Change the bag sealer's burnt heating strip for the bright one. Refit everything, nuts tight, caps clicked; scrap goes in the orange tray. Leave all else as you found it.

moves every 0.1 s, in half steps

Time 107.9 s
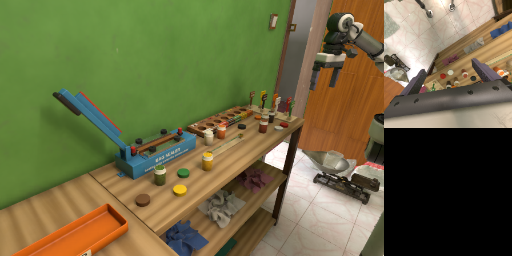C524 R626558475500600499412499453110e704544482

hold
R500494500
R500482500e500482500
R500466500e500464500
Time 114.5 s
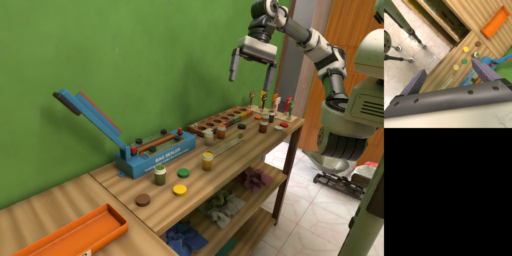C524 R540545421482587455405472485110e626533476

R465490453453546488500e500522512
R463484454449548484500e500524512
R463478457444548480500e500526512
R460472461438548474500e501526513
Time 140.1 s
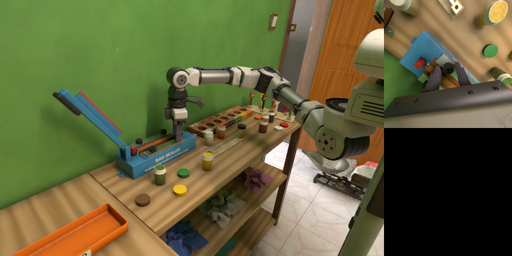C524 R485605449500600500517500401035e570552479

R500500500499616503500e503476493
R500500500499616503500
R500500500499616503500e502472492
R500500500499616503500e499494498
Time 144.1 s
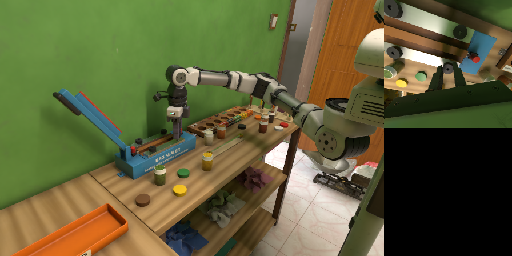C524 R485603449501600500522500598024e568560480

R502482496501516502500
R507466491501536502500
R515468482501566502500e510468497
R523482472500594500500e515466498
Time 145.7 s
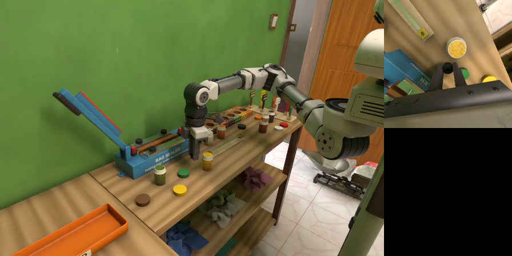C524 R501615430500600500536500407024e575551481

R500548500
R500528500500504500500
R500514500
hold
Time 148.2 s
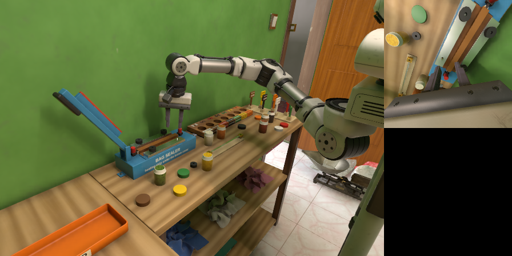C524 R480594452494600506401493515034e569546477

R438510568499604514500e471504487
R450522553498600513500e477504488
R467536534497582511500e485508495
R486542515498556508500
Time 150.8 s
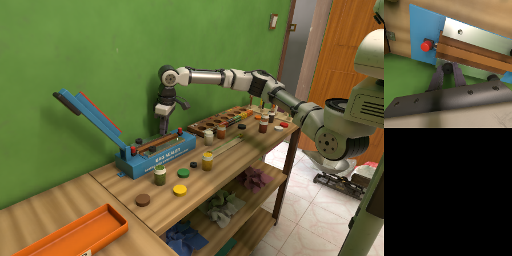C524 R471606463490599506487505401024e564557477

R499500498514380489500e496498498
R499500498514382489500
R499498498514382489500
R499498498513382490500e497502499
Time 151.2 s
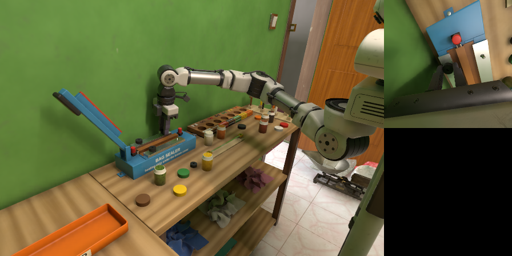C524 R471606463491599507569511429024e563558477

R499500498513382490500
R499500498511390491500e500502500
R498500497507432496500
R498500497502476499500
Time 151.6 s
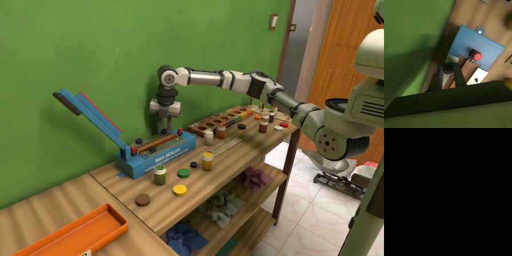C524 R471606463491599508599509494024e563559477

hold
hold
R499500498501500502510
hold
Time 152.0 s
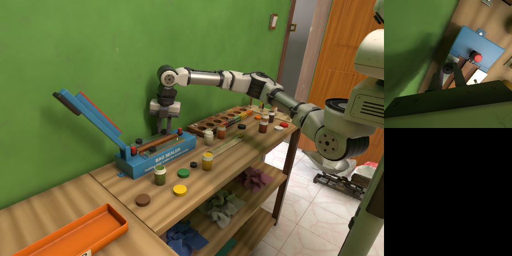C524 R471606463492599508600509496025e563559477

hold
hold
R500500500498508501500
R500500500496548505500
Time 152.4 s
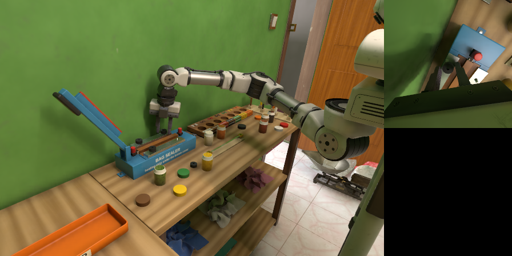C524 R471606462491599508599510489034e563559477

R500500500492592510500e500494500
R500500500490610511500
R500500500490614511500e502492499
R500500500490616511500
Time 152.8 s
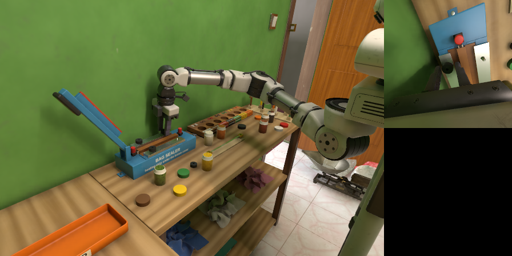C524 R471606462491599508558512419034e563558477

R500498500491616512500e502492499
R498498501491614512500e501488497
R498500501490614511500
R500502500490614511500e501490497
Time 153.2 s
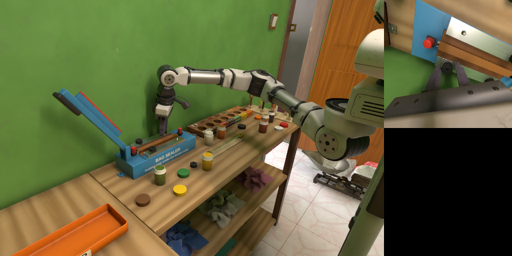C524 R470605462491599508486507401034e563556477

R500500500491614512500
R500498500491616512500e503488498
R500500500489616513500
R500500500489614513500e502492499
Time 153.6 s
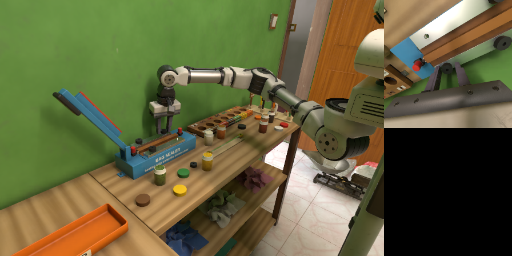C524 R470606462490599509410495456034e564554476

R501500502490614511500
R503500501490614511500e501488497
R500500500488614512500
R500498500491614512500e502486496
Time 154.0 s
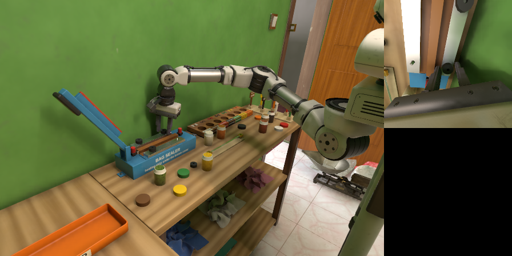C524 R471606462491599508409489540034e564552476

R500500500490608511487
R499500498495568508500
R500500500499524503500
hold
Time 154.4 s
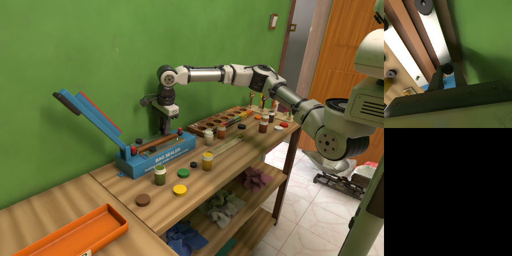C524 R471606462491599509433488574025e564551475

R500500500500492500500
R500500500504452495500e503498501
R500500500508408490500
R500500500510388489500e499508503
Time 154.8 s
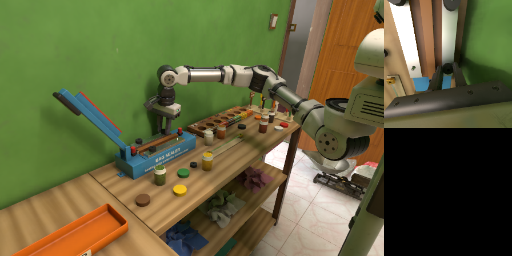C524 R471606462491599509407489535025e564551476

R498500501510386489500
R498500501510386489500
R498500501510386489500e497510502
R498500501510384489500
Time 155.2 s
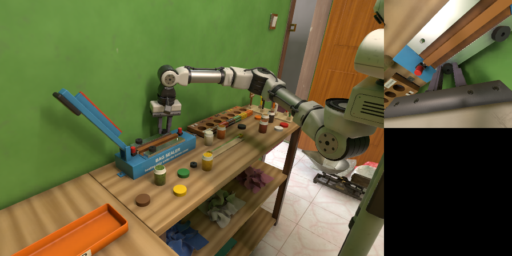C524 R471606462491599508412496452024e564554477

R498500501512384488500e498506501
R497498499512386488500
R496498500510386489500e497504499
R496498500510384489500
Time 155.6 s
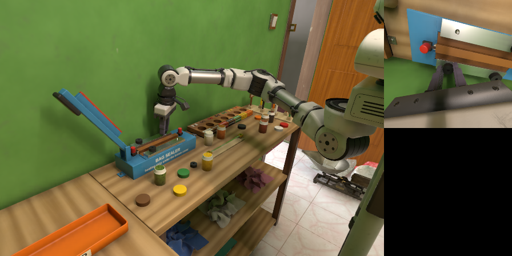C524 R471606462491599507480505402024e564556477

R497498499512384488500e497506499
R496500498512384488500
R496500498510384489500e497504499
R496500498511384491500
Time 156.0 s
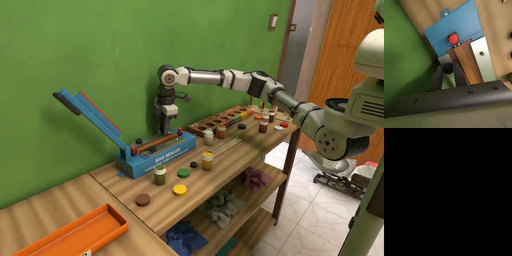C524 R471605463491599507562511423025e563557477

R496500498511386491500e497500499
R498500497510386489500
R498500497508392490500
R498500497506432494500
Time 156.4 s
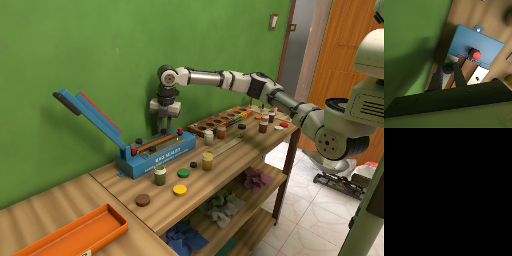C524 R471605463491599508599509491024e563559477

R498500497502476499500
hold
hold
R498500497500500500510
hold
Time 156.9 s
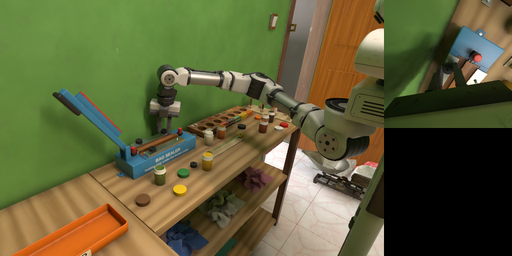C524 R471605463492599508600509496024e563559477

hold
hold
R500500500498508501500e502492499
R500500500496548505500e502492499
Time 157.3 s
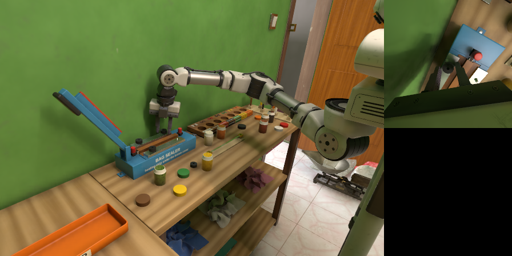C524 R471605462491599508599510489034e563559477

R500500500492592510500
R500500500491612512500e503494501
R501500502490614511500
R500500500490614511500e502492499
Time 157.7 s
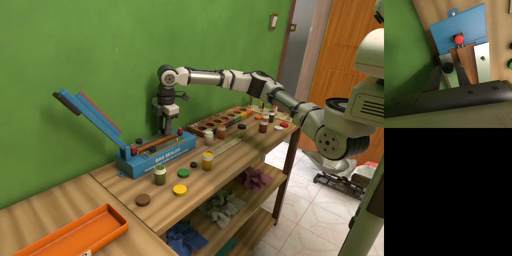C524 R471605462491599508558512420034e563558477

R500500500491616512500
R500498500491616512500e504492500
R500500500488614512500e503488498
R498500501490614511500
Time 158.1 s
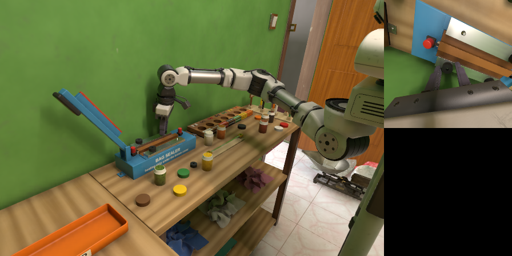C524 R471605462491599508475506403034e563556477

R501500502490614511500e499494498
R500500500491614512500
R501500502491616512500e503488498
R500500500491616512500
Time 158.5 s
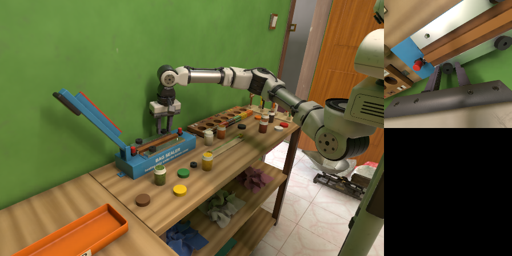C524 R471605463491599509410496456034e564554476

R500498500491614512500e501488497
R500500500488614512500
R500500500488614512500e501488497
R500500500491614512500
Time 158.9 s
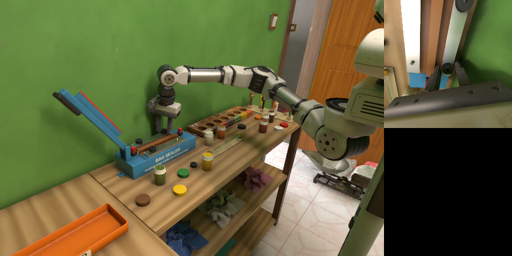C524 R471605463491599509409489540034e564552476

R500500500493606511487e502486496
R500502500492568507500
hold
hold
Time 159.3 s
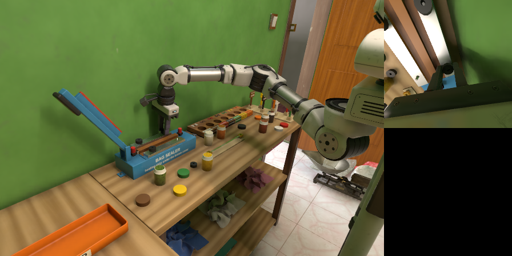C524 R471606462492599508433488573025e564550475

hold
hold
R501498502503492501500
R500498500505452497496
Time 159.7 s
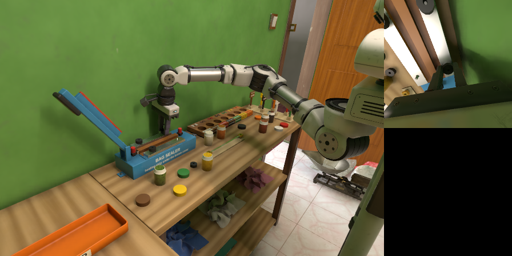C524 R471606462491599508428488568025e564550476

R500498500508410490500e498508501
R498498501512390488500
R498498501512386488500e501506502
R498498501510384489500
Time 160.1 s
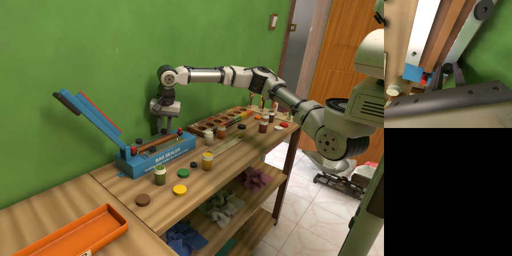C524 R471605462491599509401492493024e564553476

R498498501510384489500e502508503
R498500501510386489500
R498500501510386489500e498506501
R498500501510384489500
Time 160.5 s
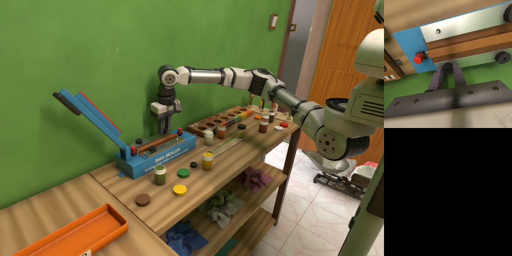C524 R471605462490599508441501419024e564555477

R498500501512384488500e498506501
R498500501512386488500
R497500499512386488500e497504499
R497500499512384488500
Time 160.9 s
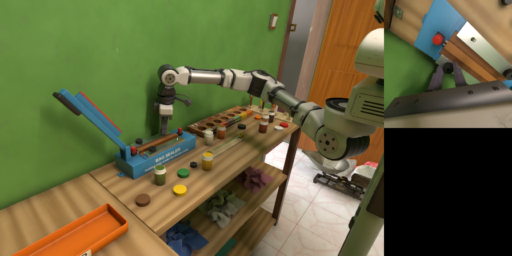C524 R471605463491599507523509403025e564557477

R497500499512384488500e496502498
R499500498510386489500
R500500500511386491500e498504501
R498502501511384491500
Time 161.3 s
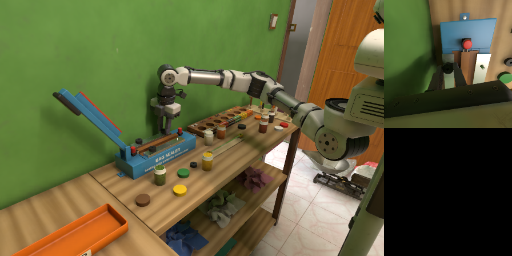C524 R471605462491599507589511456025e563558477

R498502501511392491500e498506501
R497502499508432493500
hold
hold
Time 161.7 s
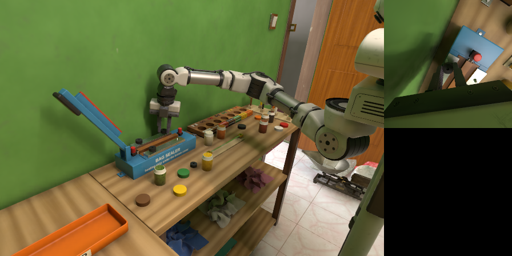C524 R471605462492599508600509496024e563559477

hold
R498502501499500503510
hold
hold
hold
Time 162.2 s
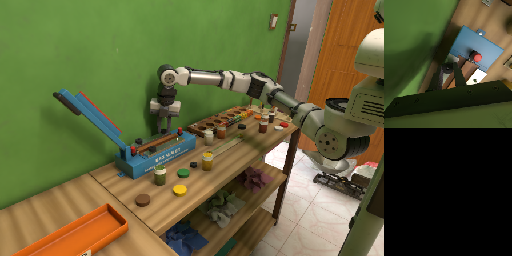C524 R471605463491599508600509496027e563559477

hold
hold
R502498499498526501500
R500500500494572506500e498490497
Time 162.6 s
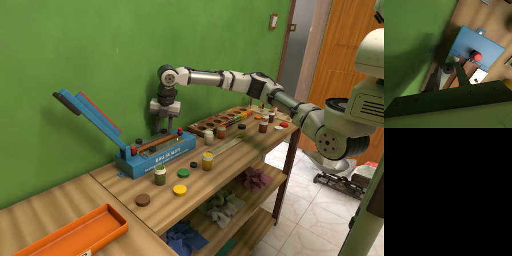C524 R471605463491599508599510489034e563559477

R499500498490604511500
R500500500491614512500e503496501
R500500500490614511500e502492499
R500500500490614511500
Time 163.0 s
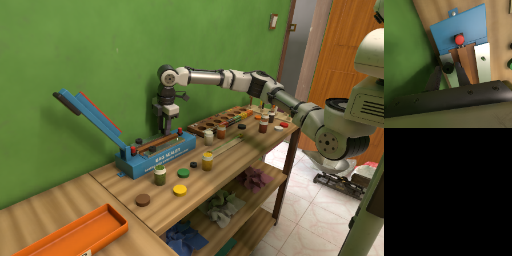C524 R471605462491599508558512420034e563557477

R500498500491616512500e502492499
R500500500491616512500
R500500500490614511500e502494499
R500502500488614512500e501488497
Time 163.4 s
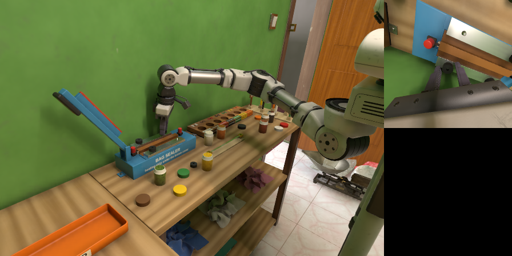C524 R471605462491599509475506403034e563556477

R500500500491614512500
R500498500491614512500e502492499
R500498500488616512500
R500500500488616512500e501490497
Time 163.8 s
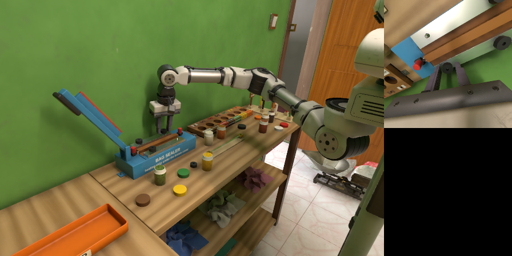C524 R471605462491599509410495456034e564554477

R500502500490614511500
R500500500491614512500e502484496
R500500500491614512500
R500498500490614511500e500488496
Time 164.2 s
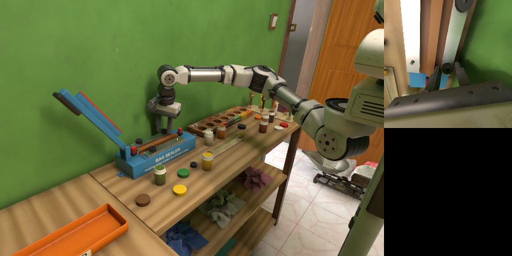C524 R471605463491599509409488540034e564551476

R500500500492590510487
R500500500496544505500
hold
hold
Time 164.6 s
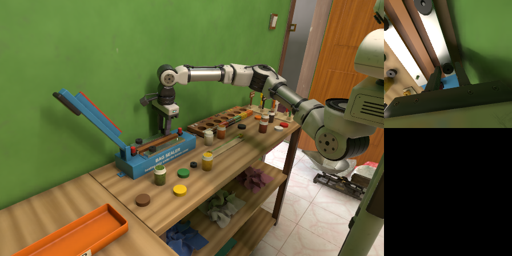C524 R471605462491599508433488573032e564551475

hold
hold
R500500500503474498500
R500500500508428493496e501504502
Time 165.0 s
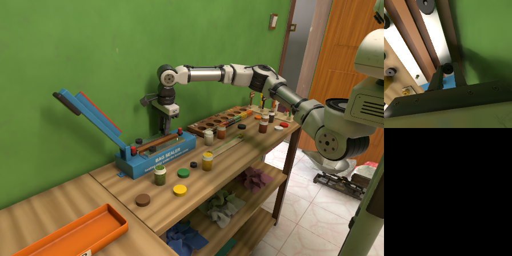C524 R471605462491599508428488568025e564551476

R500500500510396489500
R500500500510388489500e499508503
R498500501510386489500
R498500501510384489500e499510503
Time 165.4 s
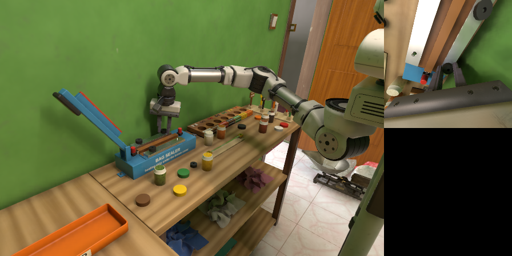C524 R471605462491599509401492493024e564553476

R498500501510384489500
R498500501510386489500e497510502
R498500501510386489500
R498500501512384488500e497502499
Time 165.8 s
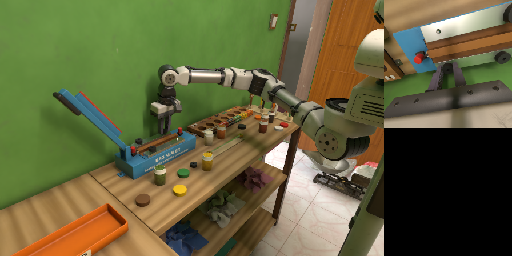C524 R471605462490599508441501419024e564556477

R497500499512384488500
R497500499512386488500
R497500499512386488500e497504499
R497500499512384488500
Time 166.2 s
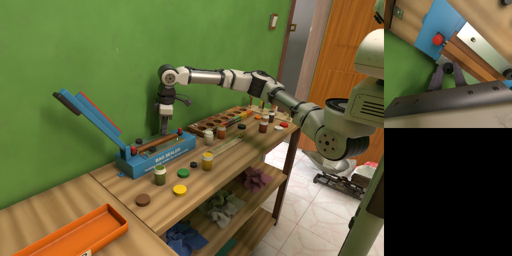C524 R471605463491599507523509403025e564557477

R499500498512384488500e497504499
R499500498510384489500
R499500498510386489500e497502499
R499500498510386489500
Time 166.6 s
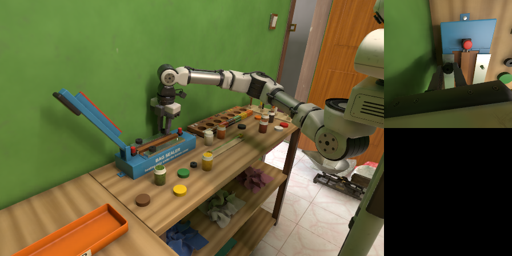C524 R471605463491599507589511456025e563558477

R499500498508410493500
R499500498503456498500
hold
hold
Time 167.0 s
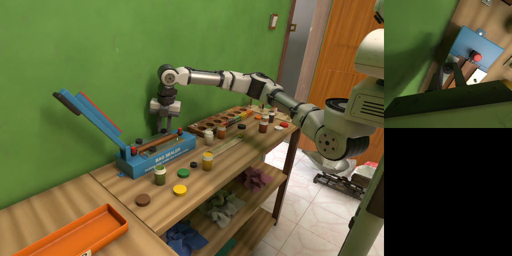C524 R471605463491599508599509496024e563559477

R499500498500500500510
hold
hold
hold
R500500500500508500500e502492499
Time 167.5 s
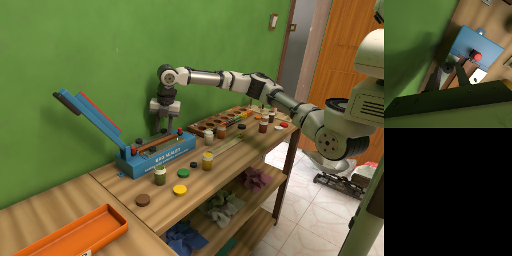C524 R471605462491599508599509496034e563559477

R500500500496548505500e502490499
R500500500492590510500
R501502502490608511500e503496501
R501502502490612511500
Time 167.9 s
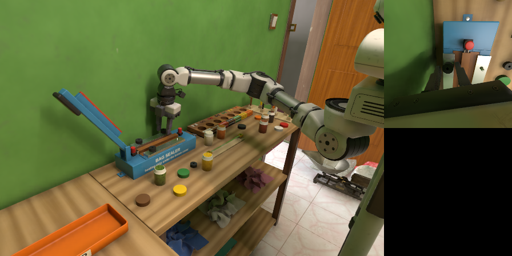C524 R471605462491599508582512444034e563558477

R500500500490612511500e502492499
R500500500490612511500
R498498501492612510500e501492497
R500500500490612511500
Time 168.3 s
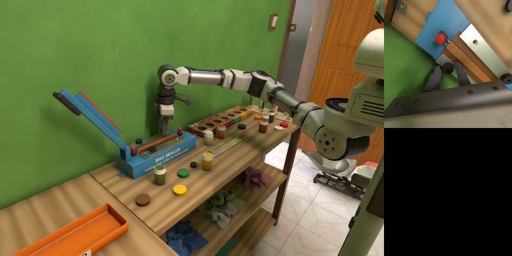C524 R471605462491599508511509401034e563557477

R500500500491612512500e502490499
R501500502491612512500
R500498500490612511500e501488497
R500500500490612511500
